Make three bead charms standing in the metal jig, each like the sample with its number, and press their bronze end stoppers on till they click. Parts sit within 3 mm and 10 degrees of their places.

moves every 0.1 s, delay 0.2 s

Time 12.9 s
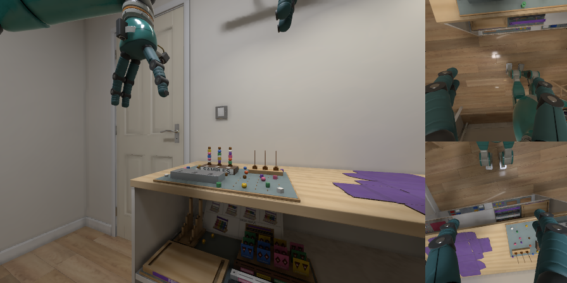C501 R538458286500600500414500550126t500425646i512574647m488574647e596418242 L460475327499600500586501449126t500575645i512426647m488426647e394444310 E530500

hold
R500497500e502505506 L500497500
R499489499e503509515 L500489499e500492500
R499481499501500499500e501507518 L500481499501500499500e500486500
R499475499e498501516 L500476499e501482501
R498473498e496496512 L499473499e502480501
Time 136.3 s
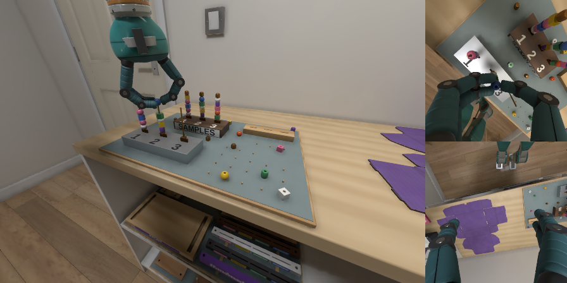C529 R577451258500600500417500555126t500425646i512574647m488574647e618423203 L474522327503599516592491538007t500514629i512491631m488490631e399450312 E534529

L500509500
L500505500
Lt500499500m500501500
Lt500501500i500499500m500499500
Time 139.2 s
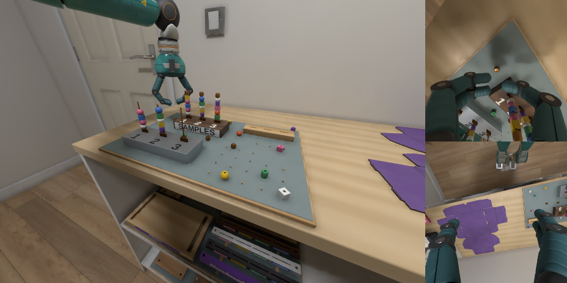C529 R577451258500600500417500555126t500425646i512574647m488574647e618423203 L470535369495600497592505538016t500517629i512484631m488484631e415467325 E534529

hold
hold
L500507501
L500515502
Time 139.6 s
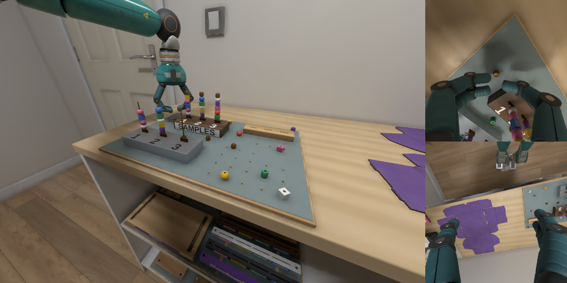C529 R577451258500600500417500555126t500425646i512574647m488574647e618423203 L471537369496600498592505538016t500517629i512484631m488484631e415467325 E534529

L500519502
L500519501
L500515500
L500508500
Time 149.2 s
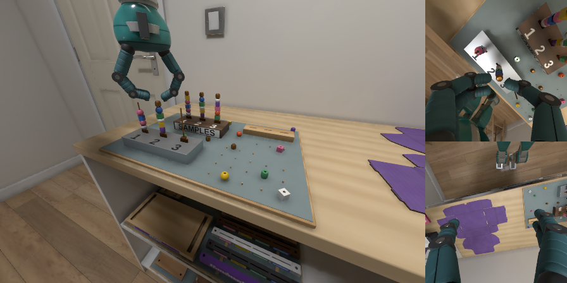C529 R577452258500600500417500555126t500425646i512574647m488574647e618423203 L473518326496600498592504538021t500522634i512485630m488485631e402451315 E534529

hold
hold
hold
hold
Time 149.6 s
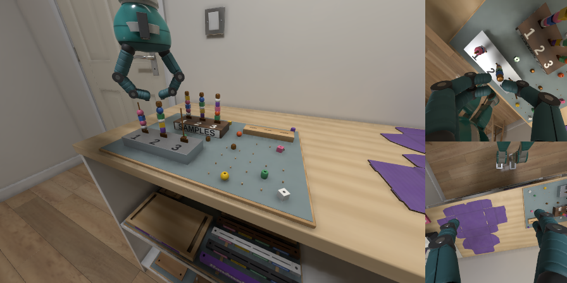C529 R577452258500600500417500555126t500425646i512574647m488574647e618423203 L473518326496600499592504538015t500517630i512485630m488485631e402451315 E534529

L503501502
L505503505
L504508504
L501512501
L500510500
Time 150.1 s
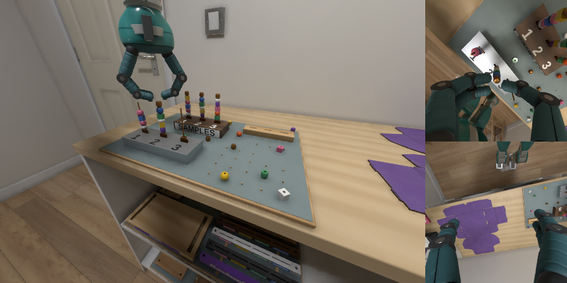C529 R577452258500600500417500555126t500425646i512574647m488574647e618423203 L474520327496600498592504538015t500517630i512485630m488485631e403453316 E534529

L500506500
L500503500
hold
hold
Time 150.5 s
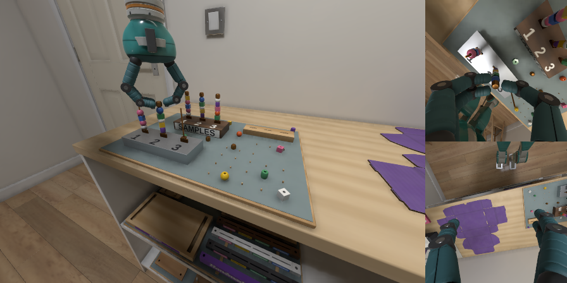C529 R577452258500600500417500555126t500425646i512574647m488574647e618423203 L474522327496600499592504538015t500517630i512485630m488485631e403454316 E534529

Lt500495500i500504501m500505500
hold
Li500505500m500505500
Lt500496500i500506500m500505500
Lt500501500i500505500m500501500
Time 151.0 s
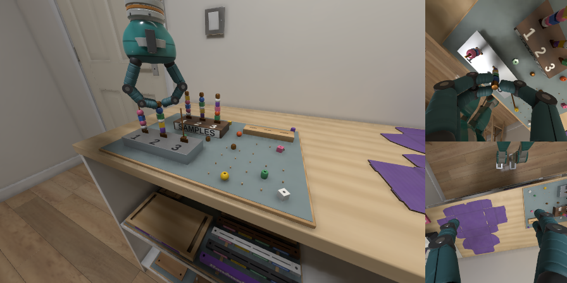C529 R577452258500600500417500555126t500425646i512574647m488574647e618423203 L474523327496600499592504538007t500513630i512489631m488489631e403454316 E534529

Li500505500
Lt500499499i500501499m500502499
Li500499499
L500500499t500497499i500499499
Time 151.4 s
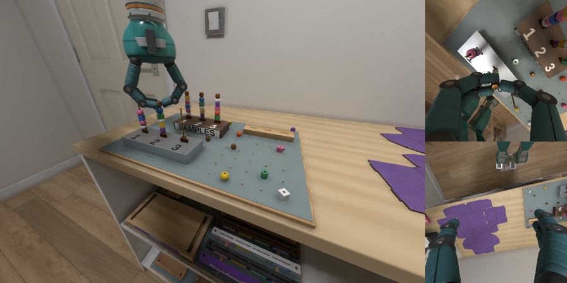C529 R577452258500600500417500555126t500425646i512574647m488574647e618423203 L474522327496600499592504538005t500513630i512494631m488490631e403454316 E534529

L500499498
L499498498m500502499
L499497499i500501500
L500497500
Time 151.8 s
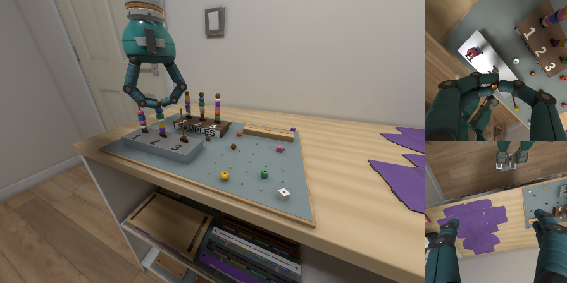C529 R577452258500600500417500555126t500425646i512574647m488574647e618423203 L474522327496600499592504538004t500512630i512492630m488490631e403454316 E534529

hold
hold
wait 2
L500502500
L500503500
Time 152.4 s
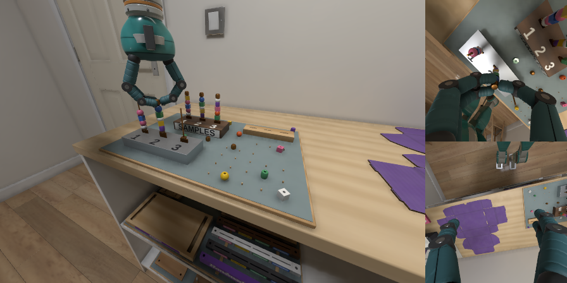C529 R577452258500600500417500555126t500425646i512574647m488574647e618423203 L474521327496600499592504538004t500512630i512493631m488490631e403454316 E534529

L500503500
L500502500t500499499
Lt500499500m500501500
Lt500501500i500499500m500499500
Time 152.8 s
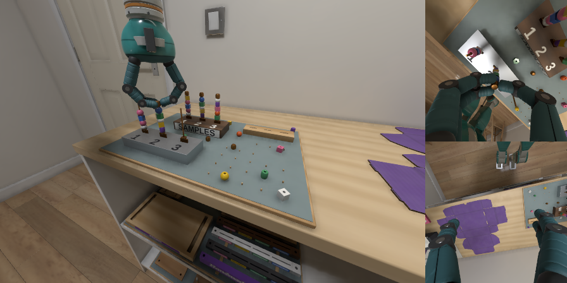C529 R577452258500600500417500555126t500425646i512574647m488574647e618423203 L474522327496600499592504538004t500512630i512493631m488490631e403454316 E534529

Lt500502500i500497500m500498500
Lt500504500i500496500m500496500
Lt500505500i500495500m500495500
Lt500503500i500494500
hold
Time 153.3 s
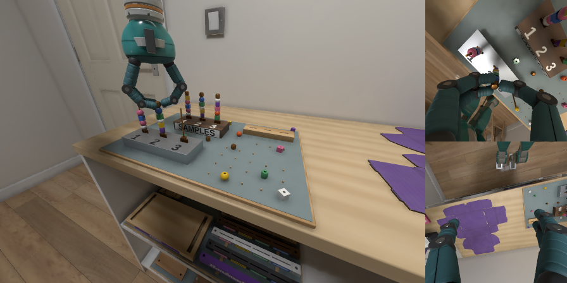C529 R577452258500600500417500555126t500425646i512574647m488574647e618423203 L474523327496600499592504538009t500515630i512490631m488487631e403454316 E534529

hold
Lm500500499
hold
hold
hold
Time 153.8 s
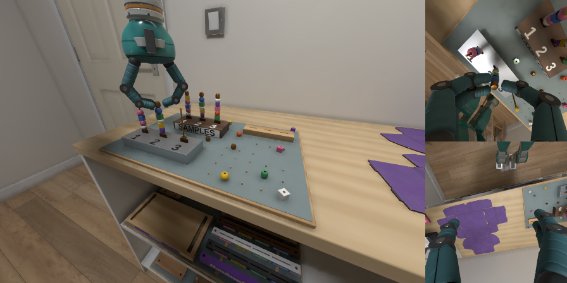C529 R577452258500600500417500555126t500425646i512574647m488574647e618423203 L474523327496600499592504538015t500517630i512485631m488485630e403454316 E534529

L500489500500504500500
L502477501500509500500
L507474505500516500500
L513477510500521500500
L518489514500523501500
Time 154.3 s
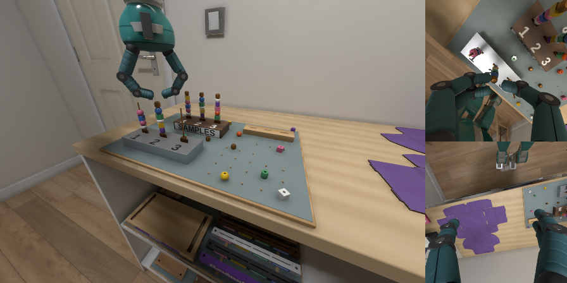C529 R577452258500600500417500555126t500425646i512574647m488574647e618423203 L475515328496600499597504525015t500517630i512485631m488485630e404453317 E534529

L520503515500523501500e521511515
L517519513500525500500
L512532509500526500500
L505543504500522500500
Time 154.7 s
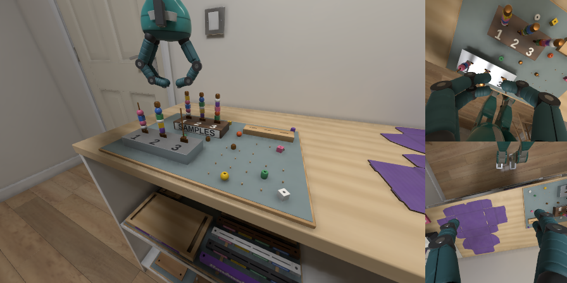C529 R577452258500600500417500555126t500425646i512574647m488574647e618423203 L483515334495600500599505489015t500517630i512485631m488485630e412457322 E534529

L502546501501515500500
L500540500501508500500
L500529500
L500515500
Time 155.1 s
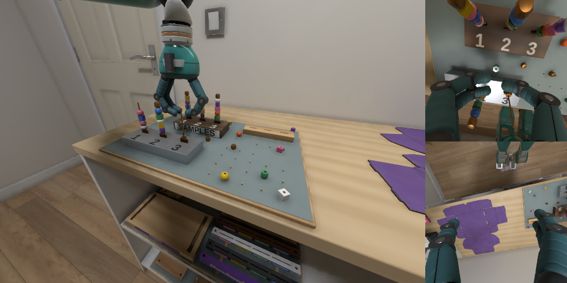C529 R577452258500600500417500555126t500425646i512574647m488574647e618423202 L484534335495600501593506465015t500517630i512485631m488485630e414466324 E534529

L500505500
hold
hold
L499507501
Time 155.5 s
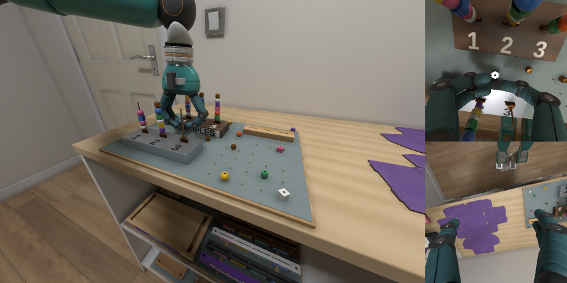C529 R577452258500600500417500555126t500425646i512574647m488574647e618423202 L485538335495600502593505465015t500517630i512485631m488485630e415468324 E534529

L498515501
L499519501500499500500
L500518501
L500514500
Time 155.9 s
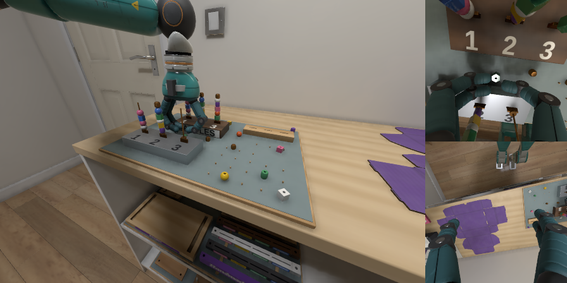C529 R577452258500600500417500555126t500425646i512574647m488574647e618423203 L484543335495600501594505465015t500517630i512485631m488485630e415471324 E534529

L500508500
L500504500
hold
hold
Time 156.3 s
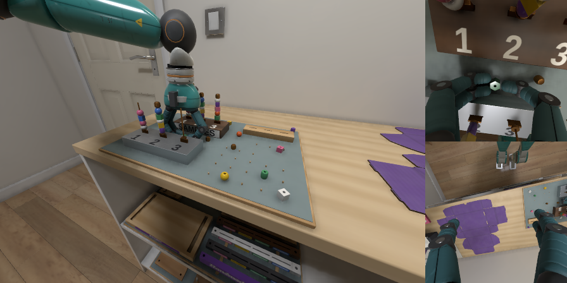C529 R577452258500600500417500555126t500425646i512574647m488574647e618423202 L484547335495600502594505465015t500516629i512485631m488485630e415473324 E534529

Lt500497501i500504500m500504500
Lt500496501i500505500m500505500
Li500505500
Lt500496500i500505500m500505500
Lt500502500i500501500m500505500
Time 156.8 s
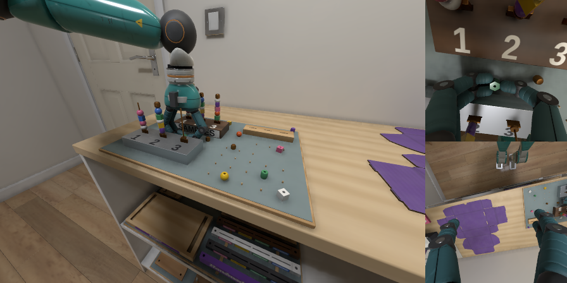C529 R577452258500600500417500555126t500425646i512574647m488574647e618423203 L485547335495600502594505465008t500514629i512488631m488489631e415473324 E534529

Lt500502500m500505500
Lm500506499
Lt500498500i500502499m500500499
Lm500500499
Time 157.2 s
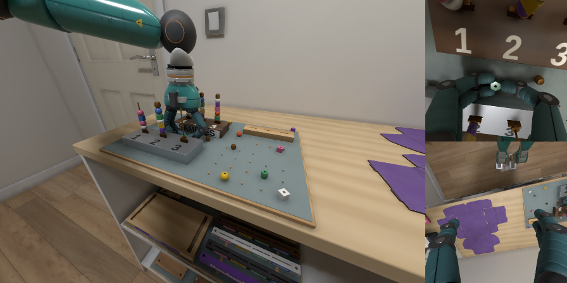C529 R577452258500600500417500555126t500425646i512574647m488574647e618423203 L484547335495600502594505465007t500515629i512490631m488492631e415473324 E534529

hold
Lm500501499
hold
hold
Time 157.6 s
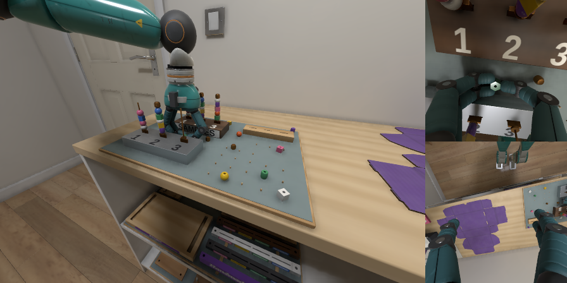C529 R577452258500600500417500555126t500425646i512574647m488574647e618423203 L484547335495600502594505465007t500514629i512490631m488491630e415473324 E534529

L499497500
L499491500
L500478500
L500465500e498480500
L500454500500497500500
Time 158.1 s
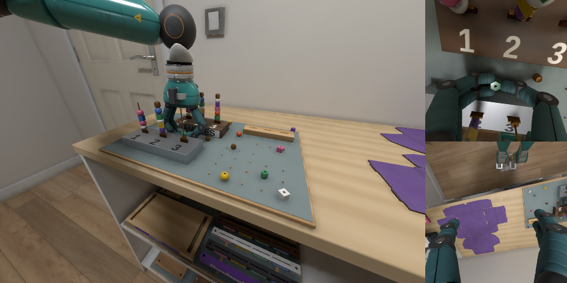C529 R577452258500600500417500555126t500425646i512574647m488574647e618423202 L484542335495600502594505466007t500514629i512490631m488491630e415470324 E534529

L500449499500491500500
L501451494500481500500
L502459487499473500500
L504473477499471500500
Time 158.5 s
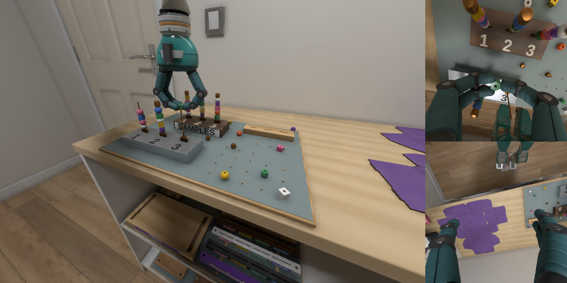C529 R577451258500600500417500555126t500425646i512574647m488574647e618422203 L484521334495600502598505481007t500514629i512490631m488491630e413460324 E534529

L505487470499474501500
L504498471499478501500
L503503478499482500500
L502503487499490500500
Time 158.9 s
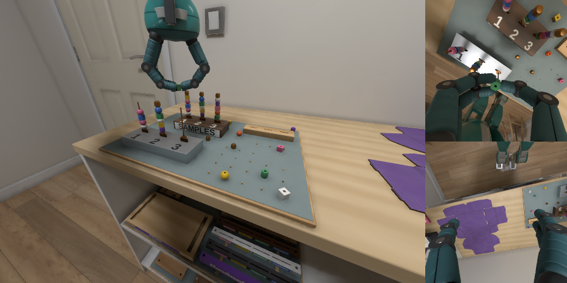C529 R577451258500600500417500555126t500425646i512574647m488574647e618423203 L486514323495600499598505520007t500514629i512490631m488491630e415458324 E534529

hold
hold
hold
L502507501
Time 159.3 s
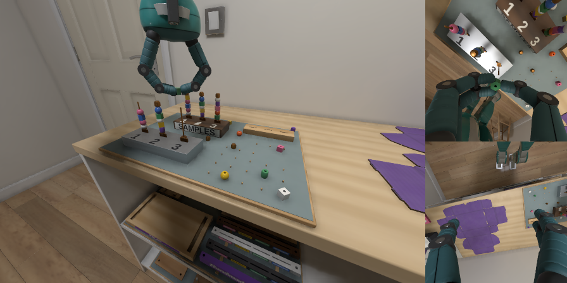C529 R577451258500600500417500555126t500425646i512574647m488574647e618423203 L487514320495600498596505529007t500514629i512490631m488491630e415458324 E534529

L504513502
L503513502
L501511501
L500507500
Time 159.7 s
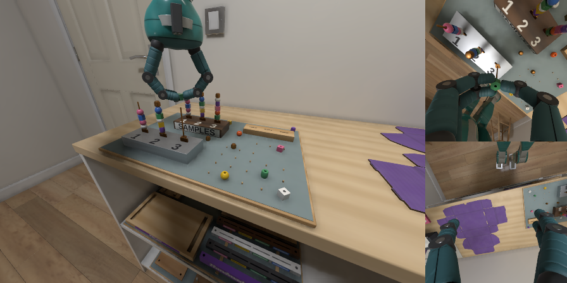C529 R577451258500600500417500555126t500425646i512574647m488574647e618423203 L488518320495600498596506528007t500514629i512490631m488491630e416460325 E534529

L500504500
hold
hold
hold
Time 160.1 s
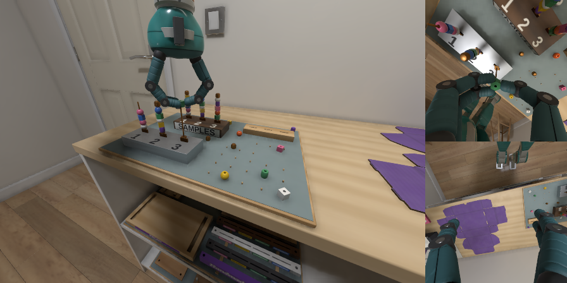C529 R577451258500600500417500555126t500425646i512574647m488574647e618423203 L488521320495600498596505528007t500514629i512490631m488491630e416461325 E534529

L499500500
L499501500
hold
L499502500
L500503500e500498500
L500504500500498500500e501499500
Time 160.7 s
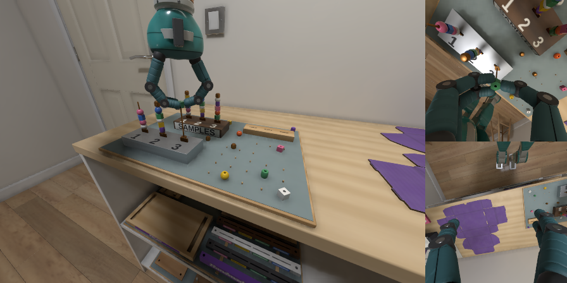C529 R577451258500600500417500555126t500425646i512574647m488574647e618423203 L487521320495600498596505528007t500514629i512490631m488491630e416462325 E534529

L500511500500493500500e500503500
L500519500500489500500
L500522501500486500500
L500522501500485500500
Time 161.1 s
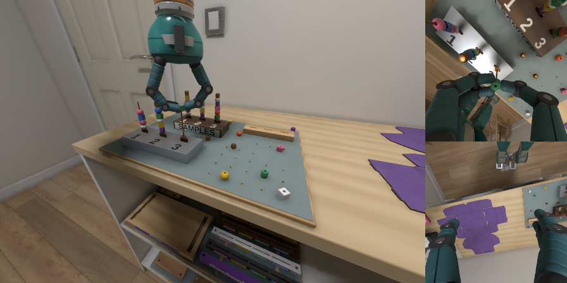C529 R577451258500600500417500555126t500425646i512574647m488574647e618423203 L487525320495600498594506535007t500514629i512490631m488491630e416463325 E534529

L500522500500486500500
L500520500501487499500
L500513501501492499500
L500506500500497500500i500501500m500501500
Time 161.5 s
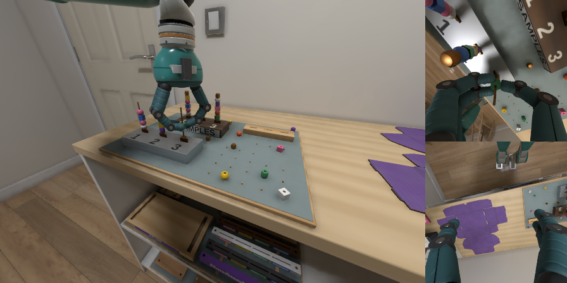C529 R577451258500600500417500555126t500425646i512574647m488574647e618423203 L487535320496600497584505554007t500514629i512490631m488491630e416467325 E534529

L500502500t500499500
Lt500501500i500499500m500499500
Lt500503500i500498500m500498500
Lt500504500i500496500m500496500
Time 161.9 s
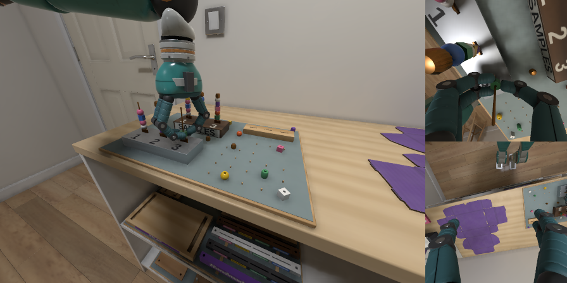C529 R577451258500600500417500555126t500425646i512574647m488574647e618423203 L487537320496600497581505559007t500514629i512490631m488491631e416468325 E534529

hold
Lt500501500i500497500m500497500
Lt500499500i500498500m500497500
hold
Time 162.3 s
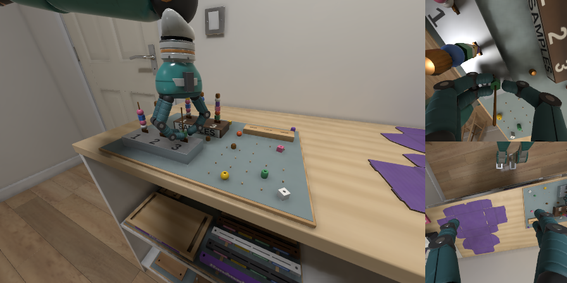C529 R577451258500600500417500555126t500425646i512574647m488574647e618423203 L487537320496600497581505559014t500518630i512486631m488487631e416468325 E534529

Lm500498500
hold
hold
L500485500
L501469500500499500500
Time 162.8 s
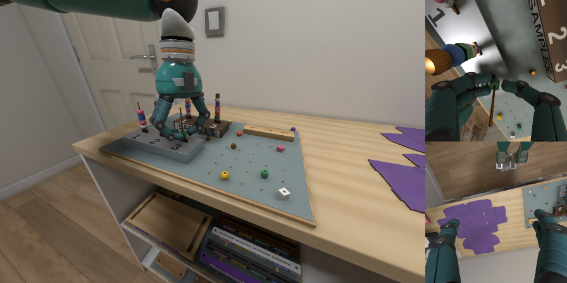C529 R577451258500600500417500555126t500425646i512574647m488574647e618423203 L487537320496600497581505558015t500517630i512485631m488485631e416468325 E534529

L502456501500494500500
L505451503499488500500
L514458508499484500500
L524470514499481501500
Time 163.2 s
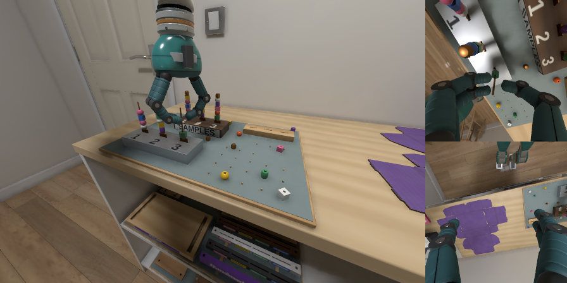C529 R577451258500600500417500555126t500425646i512574647m488574647e618423203 L488522321497600497577504564015t500517630i512485631m488484631e416461325 E534529

L536483520499478501500e538502514
L545493525500475501500e545505514
L548500527500474500500e548507512
L547505527500475500500
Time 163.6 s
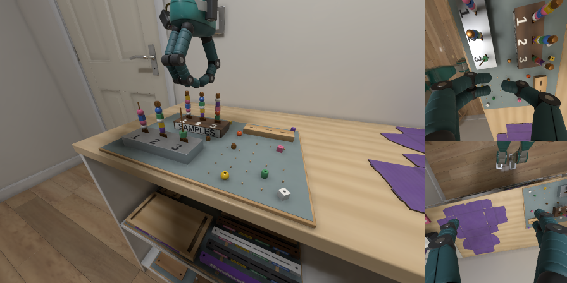C529 R577451258500600500417500555126t500425646i512574647m488574647e618422203 L501511328497600495554506584015t500517630i512485631m488484631e431461330 E534529

L539516522500477500500
L529525517501479500500
L517540510501482500500
L508550505501486500500
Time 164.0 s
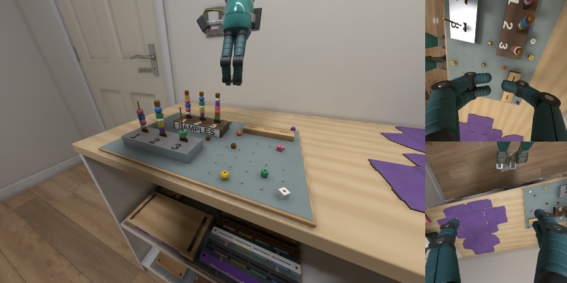C529 R577451258500600500417500555126t500425646i512574647m488574647e618422203 L519515339499600494519506598015t500517630i512485631m488484631e448466333 E534529

L502547502500492499500
L500536500500497499500
L499520500
hold
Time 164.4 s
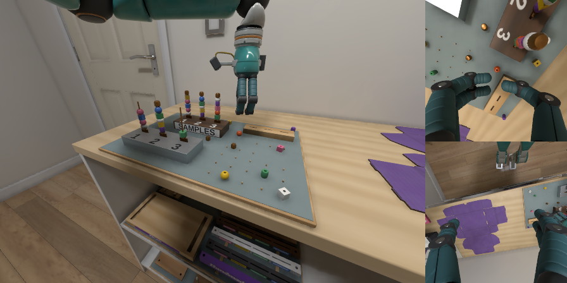C529 R577451258500600500417500555126t500425646i512574647m488574647e618423203 L523534341500600494502506600015t500517630i512485631m488484631e449475332 E534529

hold
hold
L499507499
L499515499
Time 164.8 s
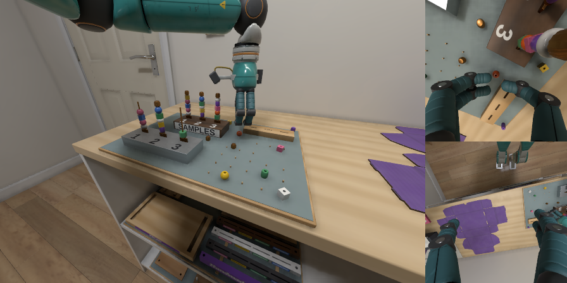C529 R577451258500600500417500555126t500425646i512574647m488574647e618423203 L522537341500600494502506600015t500517630i512485631m488484631e449476332 E534529

L499519499
L500519500
L500514500
L500508500
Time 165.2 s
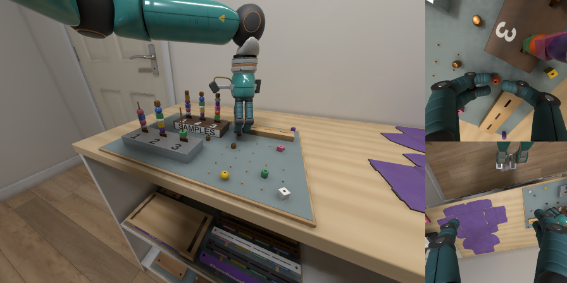C529 R577451258500600500417500555126t500425646i512574647m488574647e618423203 L522545341500600494502506600015t500517630i512485631m488484631e449479332 E534529

hold
hold
Lt500496501i500505500m500504500
Lt500495501m500505500
Li500506500m500505500
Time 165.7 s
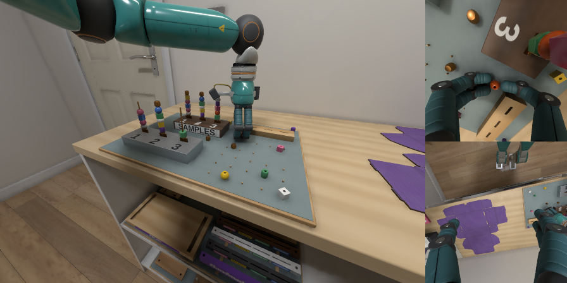C529 R577451258500600500417500555126t500425646i512574647m488574647e618423203 L522546341500600495502505600015t500516629i512485631m488485631e449480332 E534529

Lt500496500i500506500m500505500
Lt500501500i500501500m500501500
Lt500500499i500501499m500501499
Li500500498
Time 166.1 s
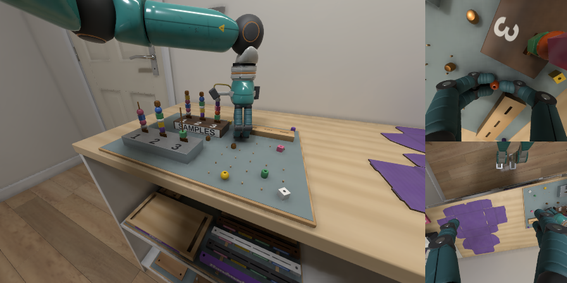C529 R577451258500600500417500555126t500425646i512574647m488574647e618423203 L522546341500600495502505600006t500513630i512491632m488489631e449480332 E534529

L500502500t500498499i500502499m500502499
hold
hold
L500497500
